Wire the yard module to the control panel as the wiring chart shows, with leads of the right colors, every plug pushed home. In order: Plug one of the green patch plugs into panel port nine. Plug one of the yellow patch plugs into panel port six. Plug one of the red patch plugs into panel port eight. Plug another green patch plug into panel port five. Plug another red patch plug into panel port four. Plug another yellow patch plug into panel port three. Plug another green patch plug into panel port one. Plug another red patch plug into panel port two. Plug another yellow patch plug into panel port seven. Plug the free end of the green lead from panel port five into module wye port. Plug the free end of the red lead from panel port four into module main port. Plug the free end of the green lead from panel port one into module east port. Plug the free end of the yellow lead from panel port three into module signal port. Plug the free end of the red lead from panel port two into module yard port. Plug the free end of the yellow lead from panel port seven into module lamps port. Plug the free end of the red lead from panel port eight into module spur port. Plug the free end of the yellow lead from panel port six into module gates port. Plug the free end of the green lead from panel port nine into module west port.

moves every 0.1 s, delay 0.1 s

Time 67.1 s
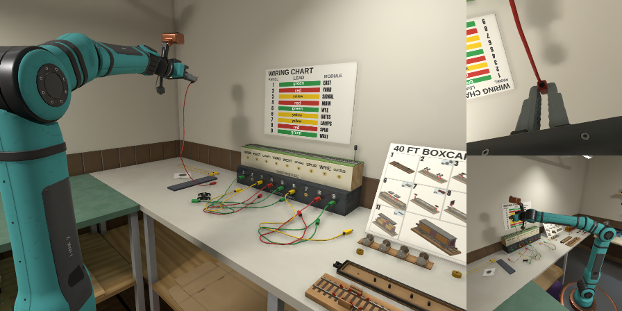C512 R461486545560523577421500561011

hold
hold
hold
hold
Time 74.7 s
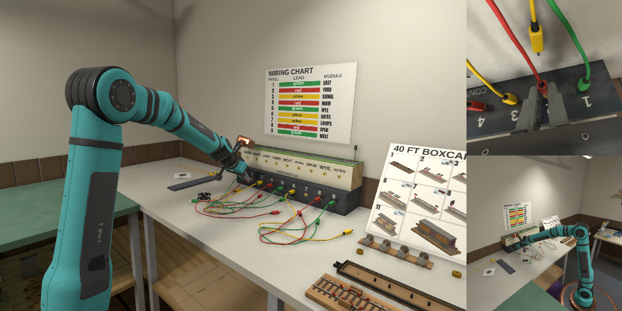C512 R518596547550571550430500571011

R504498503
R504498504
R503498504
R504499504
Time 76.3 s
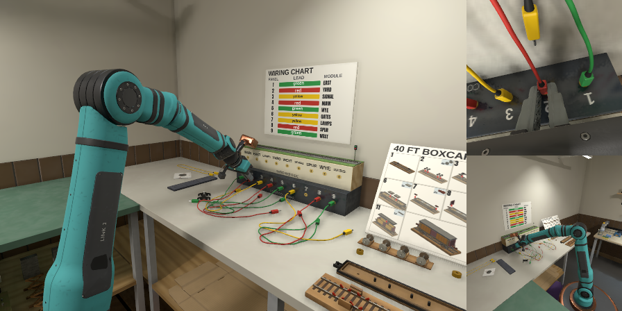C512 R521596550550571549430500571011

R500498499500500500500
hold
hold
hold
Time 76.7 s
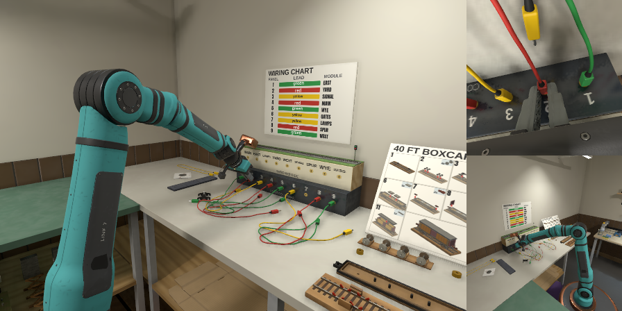C512 R521596550550571549429500571011

R499498499
hold
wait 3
R499498499500500500515
R499498499500500500510
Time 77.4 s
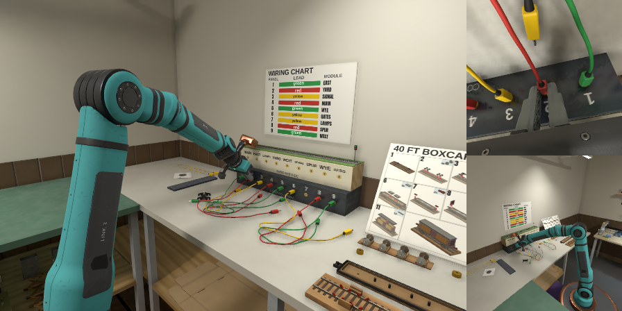C512 R521596550550571549429500571011

hold
hold
R497495498
R492489494
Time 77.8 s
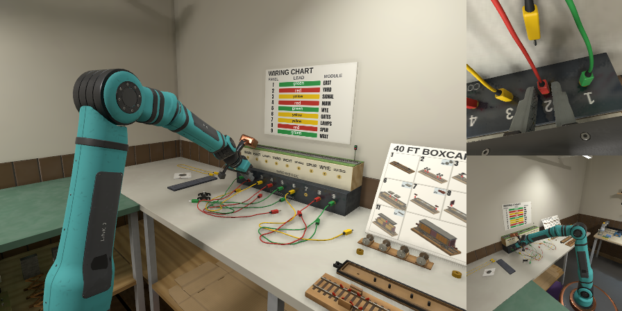C512 R521596550550571549429500571021

R481483493501504499500
R466481496501511499500
R456483502500518500504
R451486509500522500500
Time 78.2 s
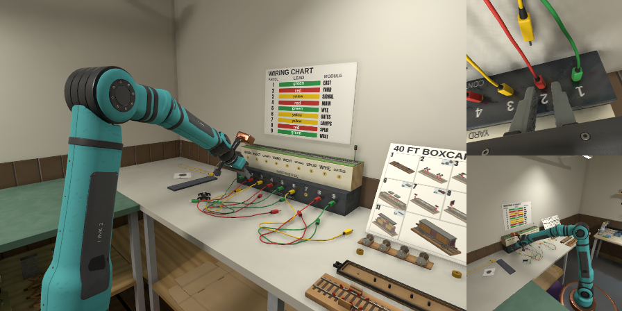C512 R515591548552571547433500574021

R453489516500523500500
R457491522500523500500
R462493528499523500500
R467495534499524500500
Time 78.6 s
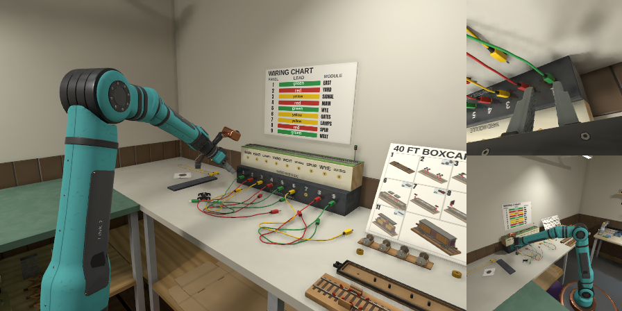C512 R499587553563571532456499590025

R472497540499524500500
R478498545500523500500
R482499549500523500500
R484499551500523500500
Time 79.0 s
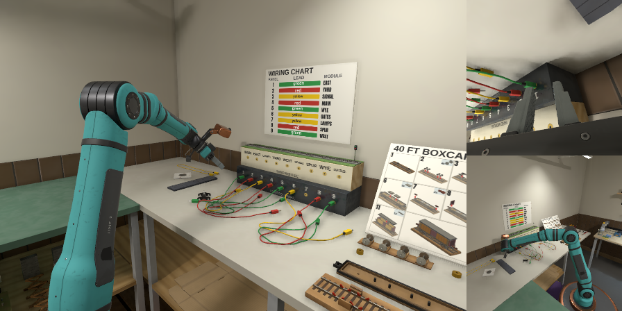C512 R488586567569571511484500599025

R484499552499523500500
R484499552499523500500
R485499551500523499500
R486500549500522499500
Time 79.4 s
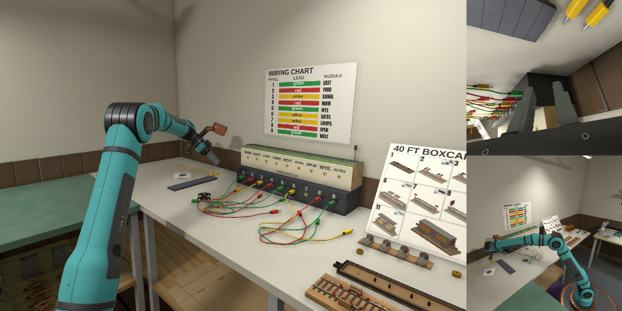C512 R482586586570571491513500599025

R487502545500521500500
R488508539499520500500
R490514532499520500500
R493520520499518500500
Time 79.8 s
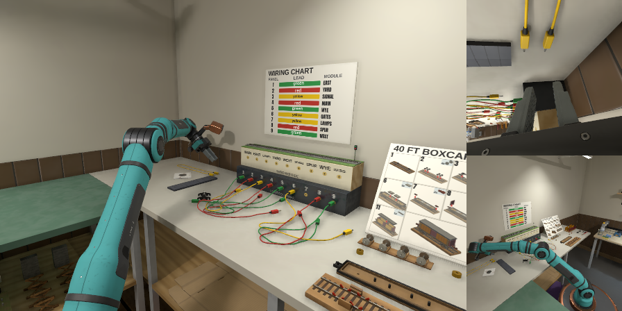C512 R477587603565571473539500592025

R497521509500514500500
R500514501500508500500
R501506499
hold
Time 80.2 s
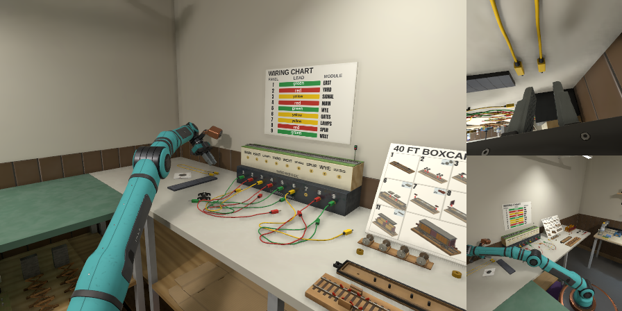C512 R475594609559571461555500583025

hold
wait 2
R501499499
hold
hold
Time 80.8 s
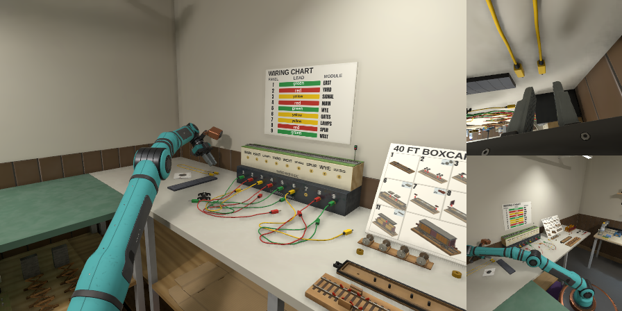C512 R475594609559571460556500583025

R501499498
hold
hold
R503505497
R505511496
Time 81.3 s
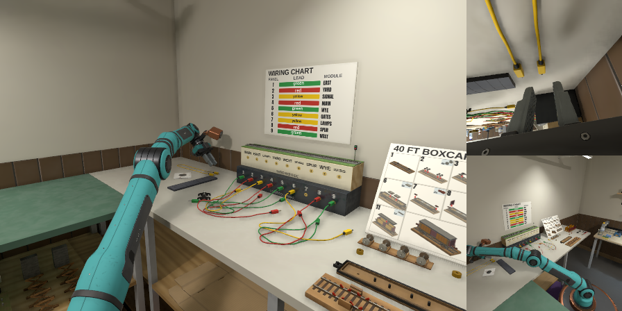C512 R475594609559571460556500583025

R508517494
R509520493
R508518492
R507514494
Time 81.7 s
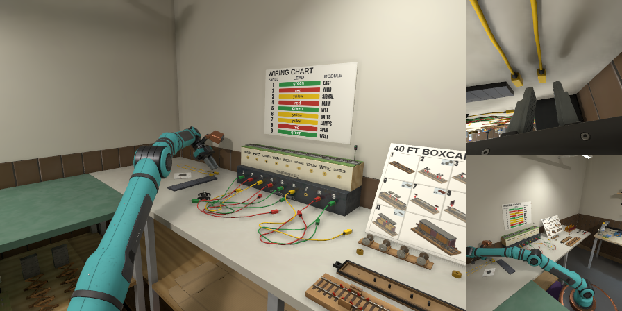C512 R477600607559571460556500583025

R504508496
hold
hold
hold
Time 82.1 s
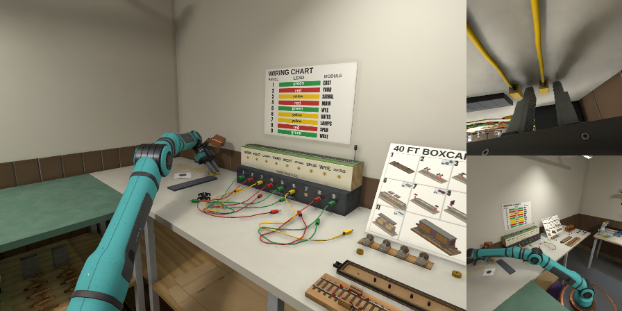C512 R479605606559571460556500583025

R501498499500500500475
hold
hold
R500499498
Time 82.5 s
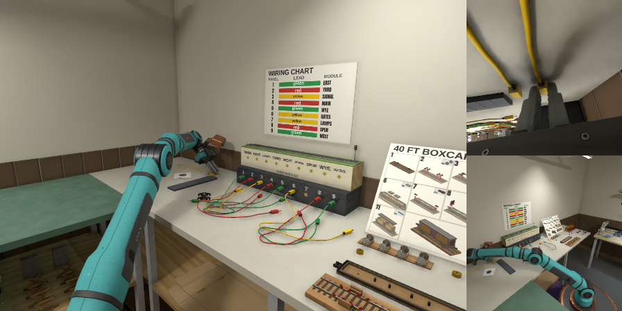C512 R479604606559571460556500583011

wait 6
R500498499
hold
hold
R499488500
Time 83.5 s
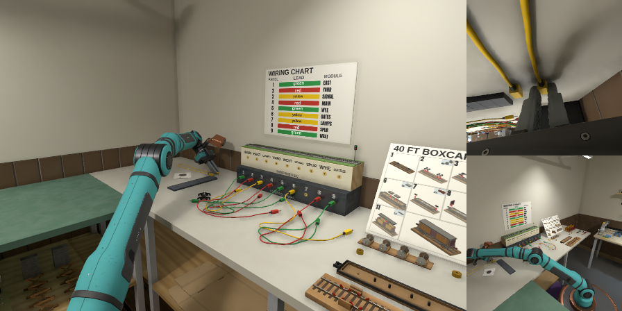C512 R479604606559571460556500583011

R499477501500499500500
R497464506499493498500
R495456510498487495500
R491451515497482493500
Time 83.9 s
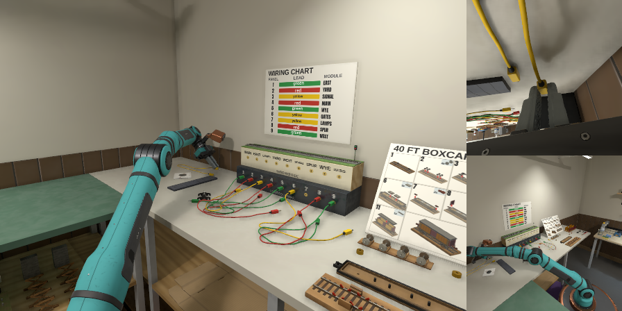C512 R479596607561570463552500585011

R490449518497480492500
R490450520497479492500
R491449520498479492500
R490449521499479491500
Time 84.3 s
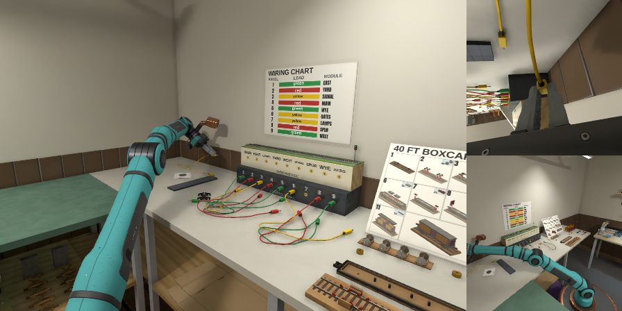C512 R475578614575562476530501595011

R490448520499479491500
R489450521500479491500
R489450520500478491500
R489449519501478491500
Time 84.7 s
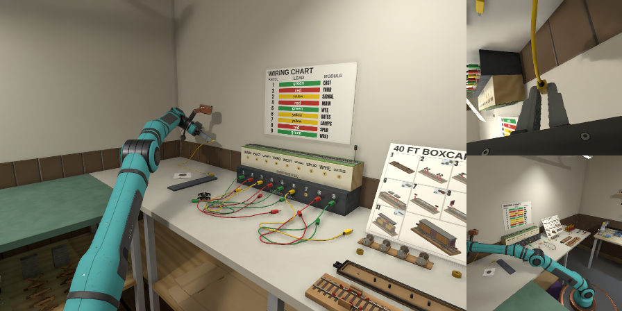C512 R471561622584553496504500600011

R490448517502478492500
R490448514502479492500
R491448512503479492500
R491450509503478492500
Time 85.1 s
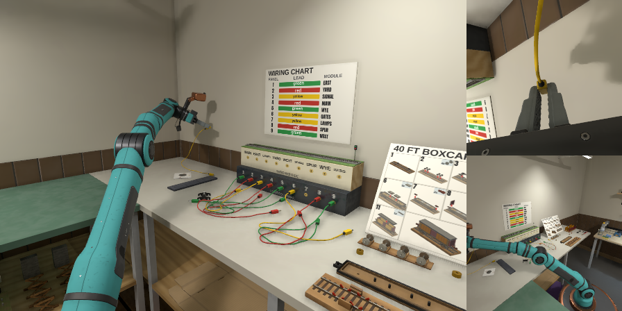C512 R467543629588544519479501598011

R492452506504478492500
R493455503505479492500
R494456502506479492500
R494457500506479492500
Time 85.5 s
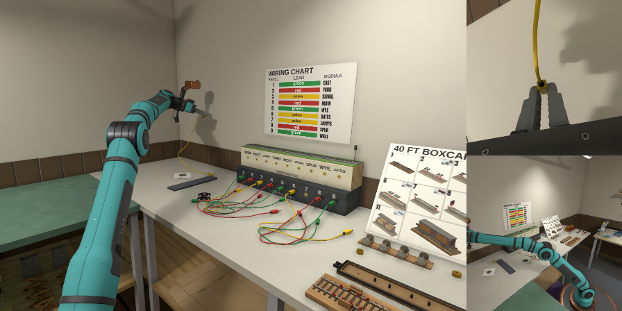C512 R464526631584534543454500589011

R494457498506479492500
R494456495507479492500
R494456494507479493500
R494456492508478494500
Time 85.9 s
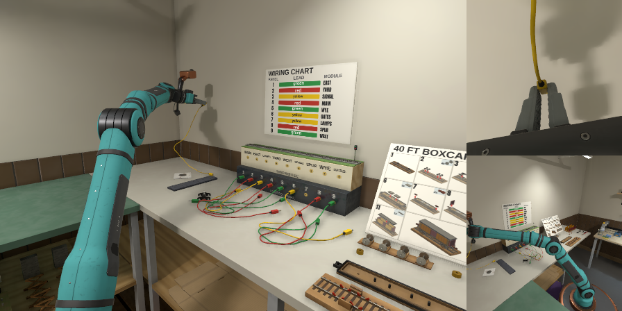C512 R461511631573521565434500575011

R494456491508478494500
R495456490508479495500
R494457490508479495500
R495463491508482496500
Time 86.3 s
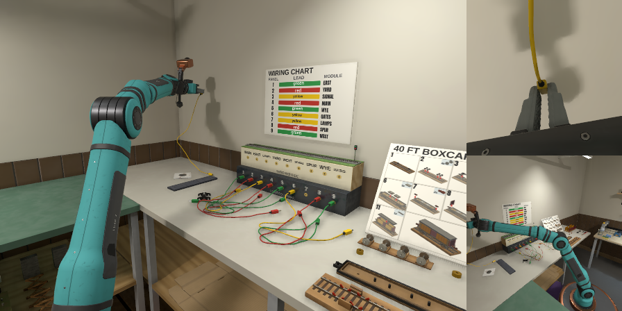C512 R459495628555510583417500555011

R496470492507485497500
R497482494
R499491497
hold
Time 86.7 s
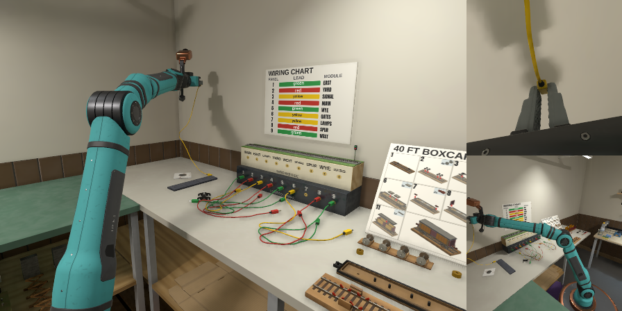C512 R457486626541502591409500541011

hold
hold
hold
hold
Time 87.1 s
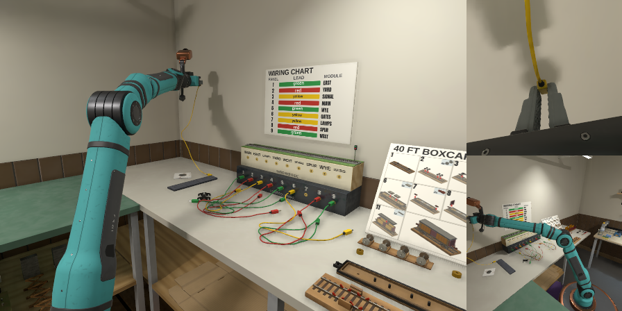C512 R457485626541502591409500541011

R503490495501498500500
R507479491503496499500
R513462485505494498500
R516450481507493498500
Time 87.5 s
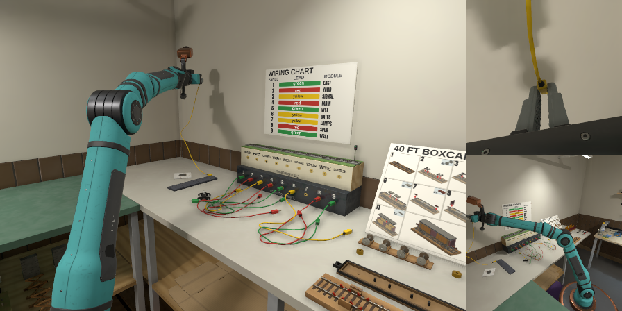C512 R459481625539500592408500539011

R518444479507492498500
R518444479508492497500
R516449481507493497500
R514455483507494498500
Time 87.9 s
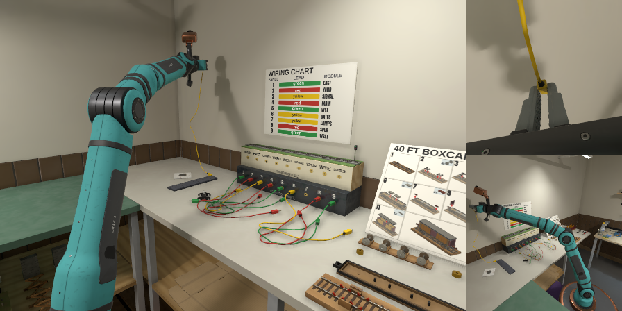C512 R465463618529491595404500530011

R511460484506494499500
R511460484505495499500
R512452480504496499500
R515447474
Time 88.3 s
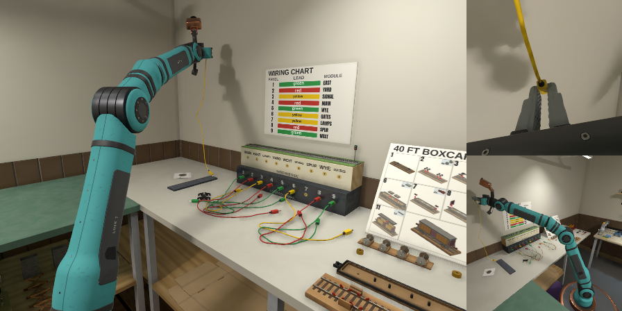C512 R469448613523484596403499523011

R519448466501500499500
R522456458501502499500
R527468450501504500500
R531479444501506500500
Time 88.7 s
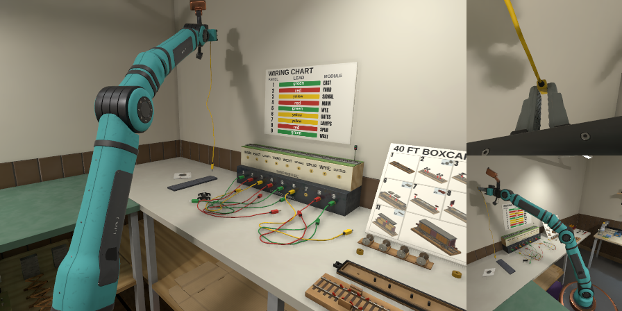C512 R477431601523482596403500523011

R534488441500506500500
R534493441499506500500
R535497441499506500500
R535499441499506500500
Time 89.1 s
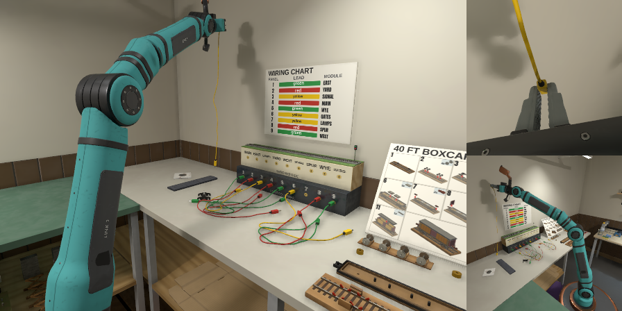C512 R489427580529482594405500530011

R534499440500506500500
R534499440500506500500
R534499440500507500500
R535499440499507501500
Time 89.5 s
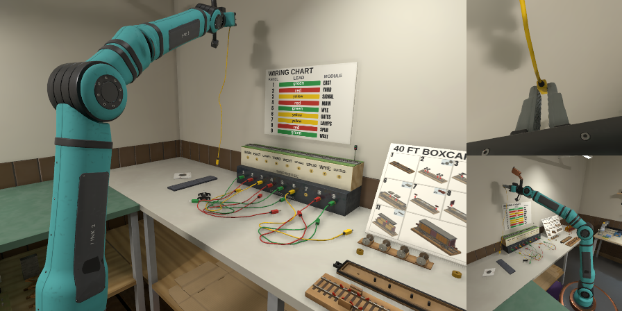C512 R501427558536482592407500537011

R535499440499507501500
R535499439500506500500
R534499439500506500500
R534499439499507500500
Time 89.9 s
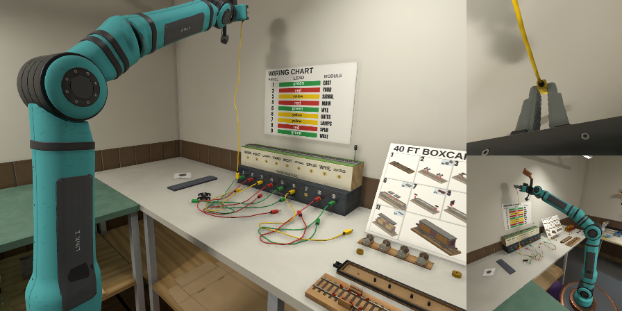C512 R514427537543482589410500543011

R533499439498507501500
R534500440497507502500
R534500440496507503500
R534500439495507503500
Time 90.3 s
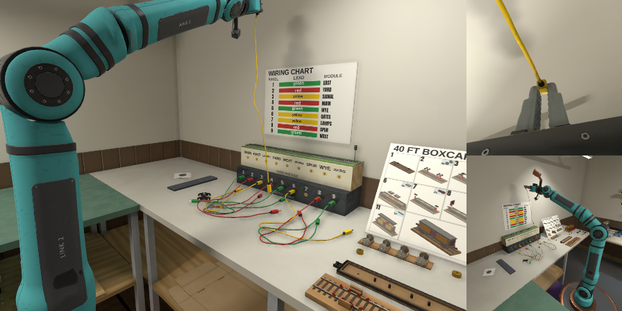C512 R526427516550485585414499550011

R533500439495507503500
R533500439495507503500
R532500439495507503500
R533500439495507503500
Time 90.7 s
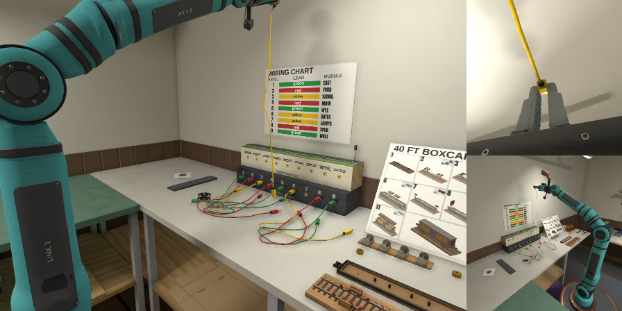C512 R538427494557492582418499557011

R533500439495507503500
R533500439495507504500
R532501439496506504500
R531502439496506503500
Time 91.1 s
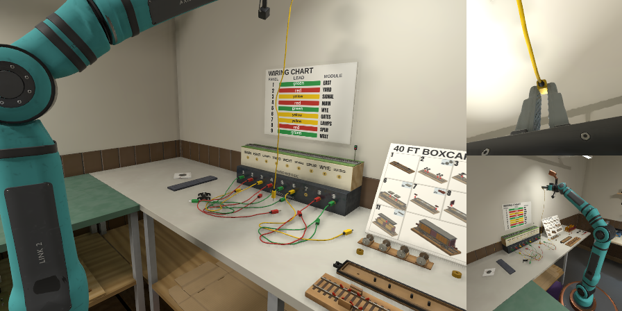C512 R551428472563499577423499563011

R531505439496506503500
R530509439496506503500
R528516439496506503500
R524523441497505503500
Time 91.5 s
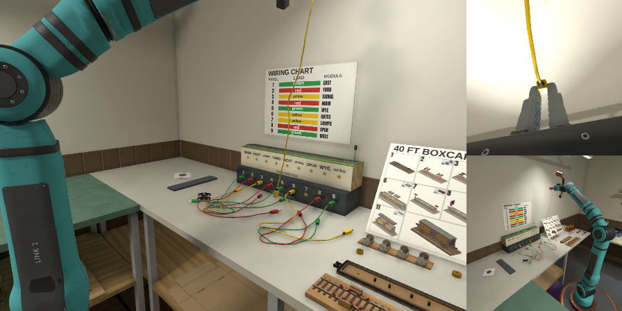C512 R562430450568505573427500568011

R517533446498504502500
R507541451498502502500
R494549458495501504500
R482553463493500507500
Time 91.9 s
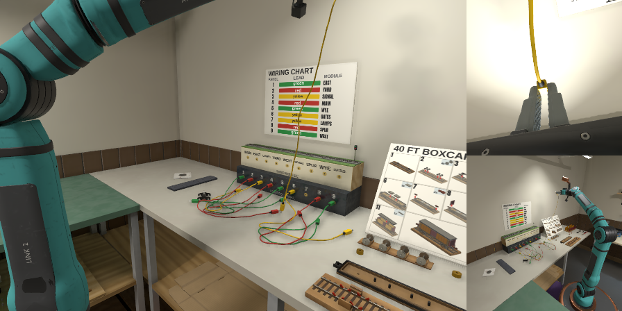C512 R568443431570509570429500571011

R472553468491500509500
R465553471490500510500
R461553475490501510500
R459553478491501509500
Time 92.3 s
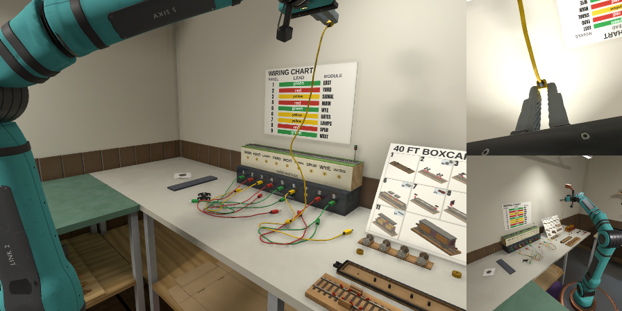C512 R558462420569523569429500571011

R459553482491500509500
R458554488490500510500
R459554498489500511500
R461554509490500511500
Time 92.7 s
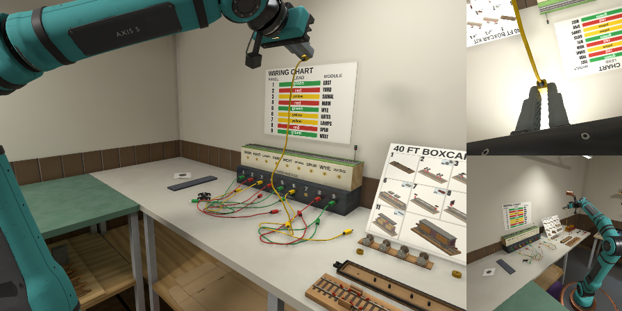C512 R543482415566538565430500571011

R468552522491500510500
R477551532492500508500
R489551538494499506500
R499552539496499504500
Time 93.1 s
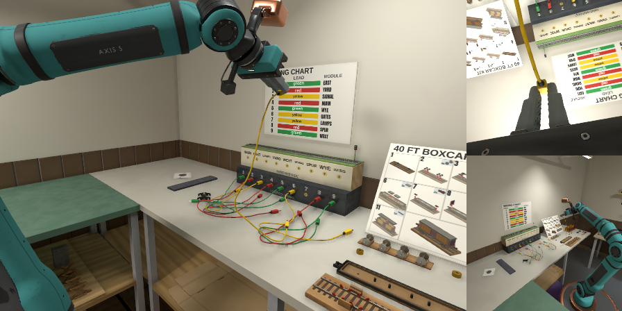C512 R532502423561552560430500572011

R508553539497499503500
R513552539498500503500
R516551538498500503500
R518550538498500503500
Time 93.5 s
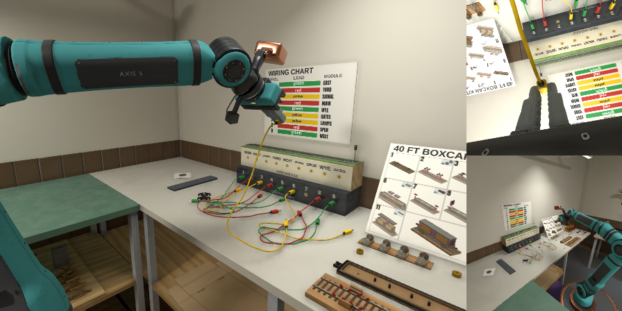C512 R535521438559557558430500571011

R519551538498500503500
R519550538498500502500
R519551537498500502500
R519550537498500502500
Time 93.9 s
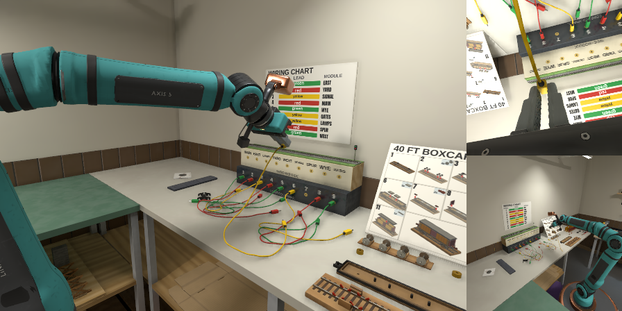C512 R542540452557561556430500571011

R519550537498500503500
R518550537498499503500
R518550537497499503500
R518550537497500502500
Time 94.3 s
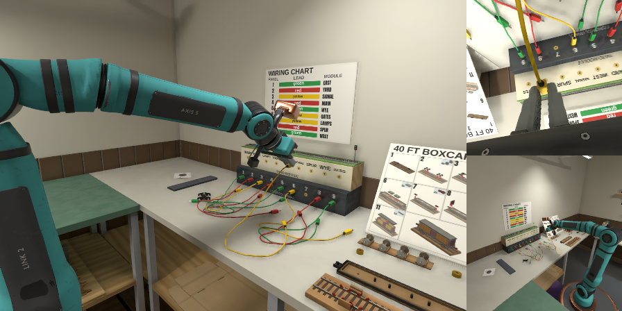C512 R550559466554564554430500571011

R519550538498500502500
R519550538498500502500
R519550538498500503500
R519548538498500503500
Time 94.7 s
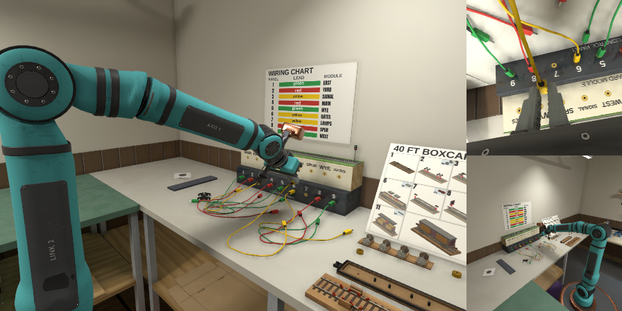C512 R557577480552568552430500571011

R521544537498500502500
R521538535498500502500
R519526528
R514514520
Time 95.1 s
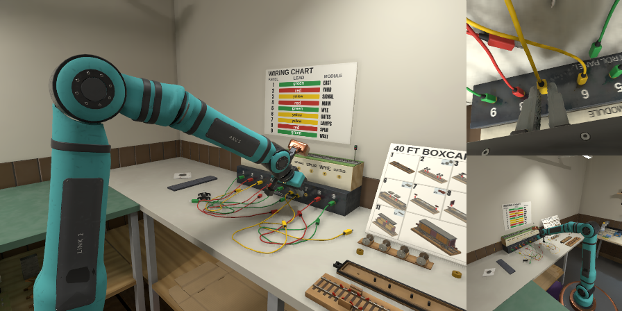C512 R565594493550571549430500571011

R507504510
R502500503
hold
hold
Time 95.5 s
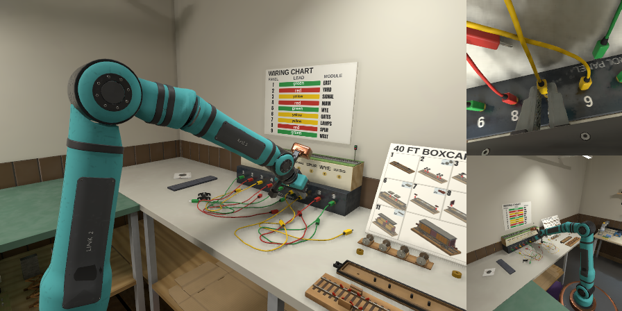C512 R568596497550571549430500571011

hold
hold
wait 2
R499498500
R500498502
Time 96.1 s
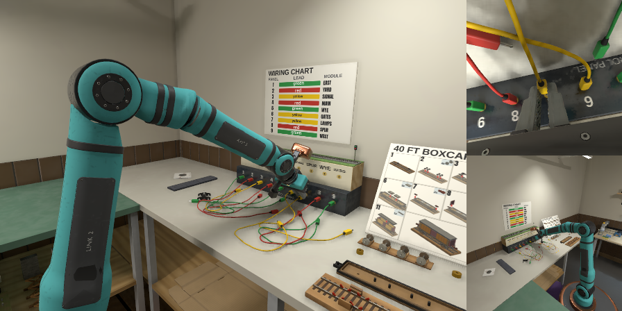C512 R568596497550571549430500571011

R502498503
R503498504
R504498504
R503498504
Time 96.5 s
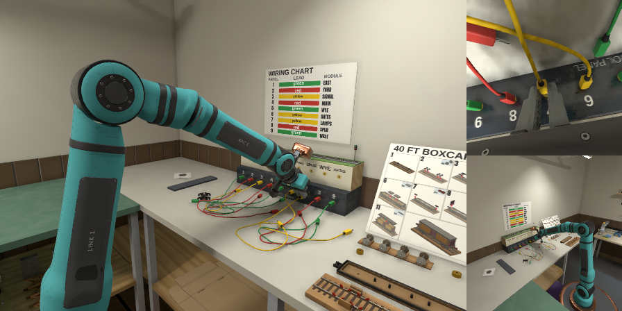C512 R569596498550571549430500571011

R504499504500500500500
R504499504
R504499504
R505499504
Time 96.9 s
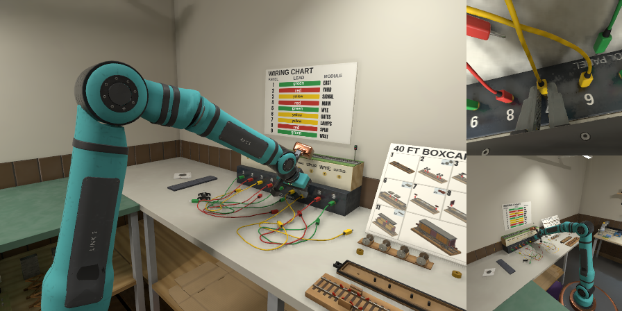C512 R570596500549572549430499571011

R506499505
R506499506500500499500
R505499505
R504499503
